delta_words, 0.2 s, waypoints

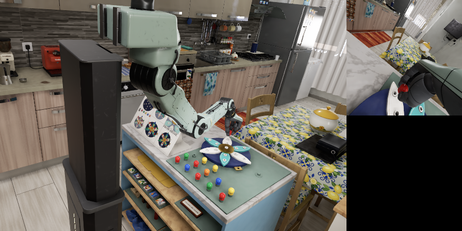R 431 720 1354, 3 100 2, 76 -4 65, 11, tips 19 40 149, 32 71 151, 8 69 149, -14 52 67. Base. Camera 812, 5 43 90, 99 -11 0

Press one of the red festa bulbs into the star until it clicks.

R left 2 down 14 away 5 tipaway 1 close 11t504520494i497487495m500493497r500500500 B500500500
